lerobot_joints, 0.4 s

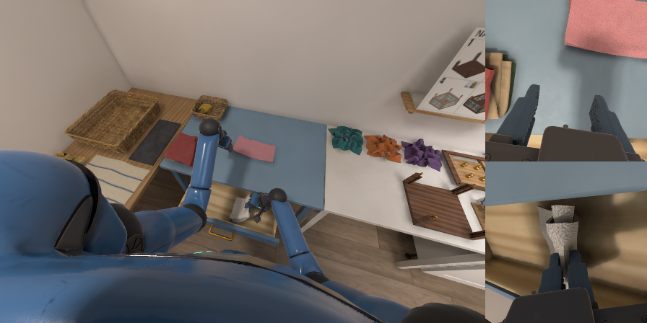R joints -28 2 85 28 -73 23, 399 71 751, 0 52 -86, 1 -86 -52, 10. L joints 5 16 105 3 -98 -12, 588 248 941, 38 -2 -93, -14 -99 -3, 62. Torso joints 696. Base. Camera 99 19 1610, 54 15 -83, 27 -96 0
{"right_j1.pos": -28.2, "right_j2.pos": 1.5, "right_j3.pos": 85.0, "right_j4.pos": 28.4, "right_j5.pos": -72.7, "right_j6.pos": 22.7, "right_grip.pos": 11, "left_j1.pos": 4.9, "left_j2.pos": 15.5, "left_j3.pos": 104.6, "left_j4.pos": 3.1, "left_j5.pos": -98.3, "left_j6.pos": -12.2, "left_grip.pos": 66, "t1.pos": 696.2, "forward.pos": 0.0, "left.pos": 0.0, "turn_left.pos": 0.0}

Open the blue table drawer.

{"right_j1.pos": -25.6, "right_j2.pos": 0.5, "right_j3.pos": 83.3, "right_j4.pos": 28.8, "right_j5.pos": -71.7, "right_j6.pos": 19.0, "right_grip.pos": 8, "left_j1.pos": 4.9, "left_j2.pos": 15.5, "left_j3.pos": 104.6, "left_j4.pos": 3.1, "left_j5.pos": -98.3, "left_j6.pos": -12.2, "left_grip.pos": 66, "t1.pos": 696.2, "forward.pos": 0.1, "left.pos": 0.0, "turn_left.pos": 0.0}
